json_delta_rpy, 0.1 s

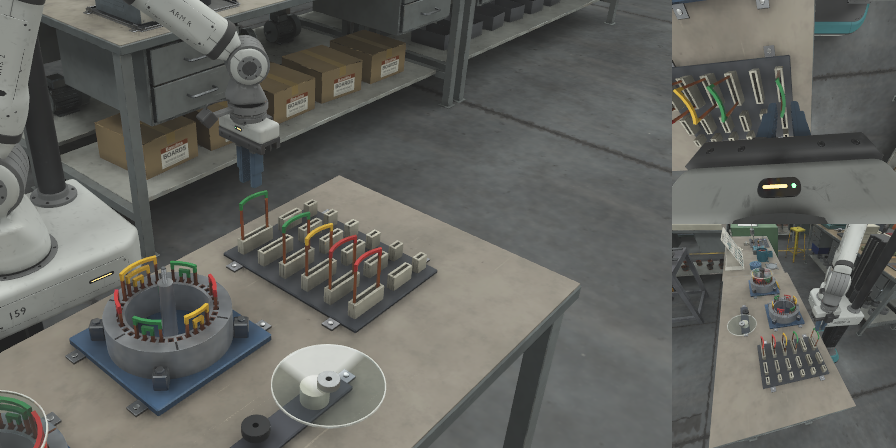R 272 382 1004, 0 0 -100, -100 -9 0, 19. Camera 1246 -345 1675, -60 59 -54, 68 73 3

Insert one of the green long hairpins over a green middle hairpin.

{"arm": {"position": {"x": 0.0, "y": 0.0, "z": -6.4}}}
